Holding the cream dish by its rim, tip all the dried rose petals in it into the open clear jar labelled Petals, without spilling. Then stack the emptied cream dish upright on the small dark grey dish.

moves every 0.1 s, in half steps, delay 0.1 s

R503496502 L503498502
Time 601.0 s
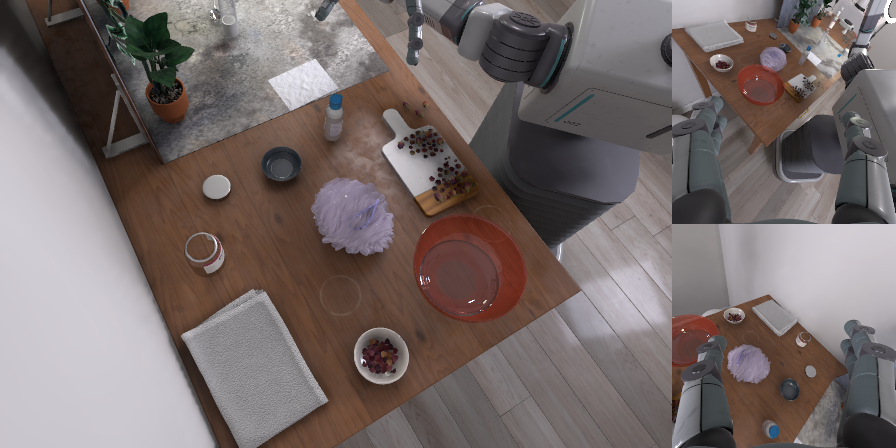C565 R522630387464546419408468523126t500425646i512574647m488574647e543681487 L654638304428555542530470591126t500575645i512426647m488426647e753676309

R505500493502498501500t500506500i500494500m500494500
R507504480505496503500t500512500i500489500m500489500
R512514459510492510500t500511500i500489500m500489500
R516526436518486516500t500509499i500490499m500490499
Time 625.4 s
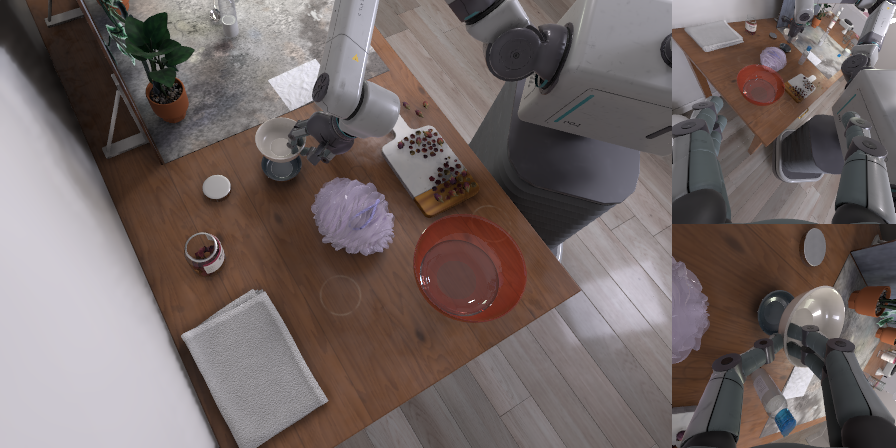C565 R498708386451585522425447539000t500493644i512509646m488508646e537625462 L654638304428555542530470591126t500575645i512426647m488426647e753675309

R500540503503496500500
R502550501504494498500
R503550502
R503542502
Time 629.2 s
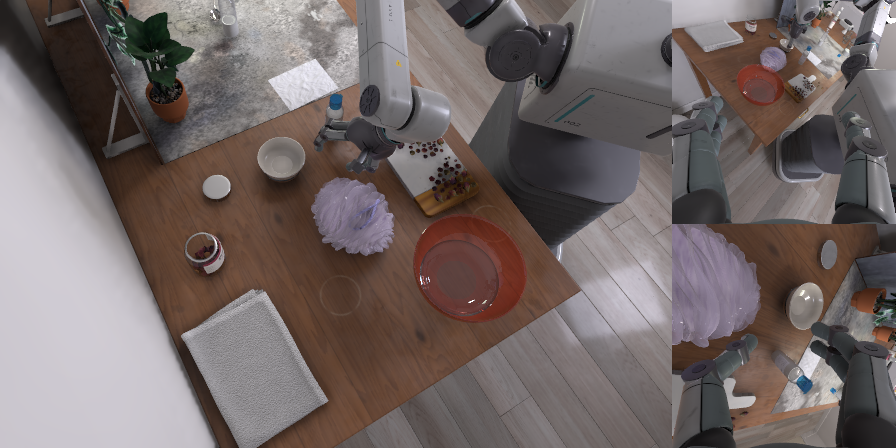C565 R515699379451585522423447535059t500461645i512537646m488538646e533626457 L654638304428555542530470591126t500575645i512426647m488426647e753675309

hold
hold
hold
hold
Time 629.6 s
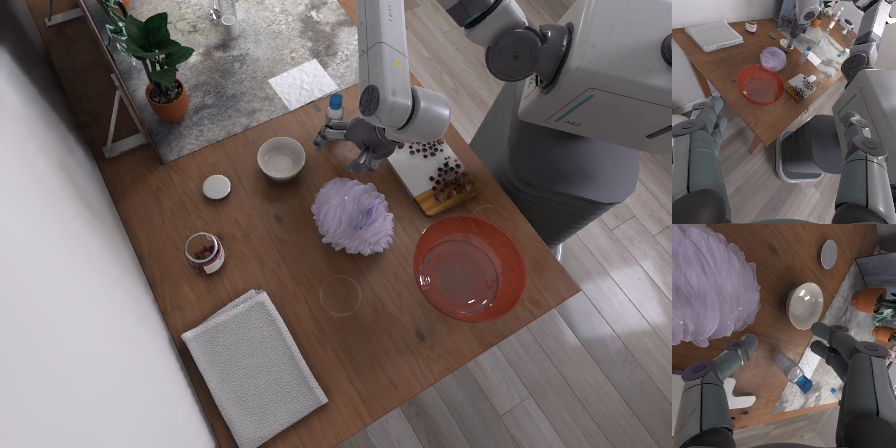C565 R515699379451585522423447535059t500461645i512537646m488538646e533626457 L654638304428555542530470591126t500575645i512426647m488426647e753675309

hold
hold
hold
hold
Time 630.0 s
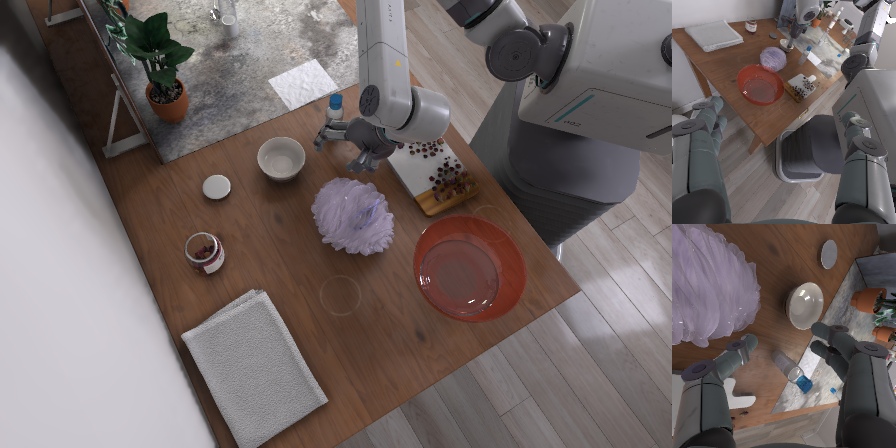C565 R515699379452585522423447535059t500461645i512537646m488538646e533626457 L654638304428555542530470591126t500575645i512426647m488426647e753675309

done
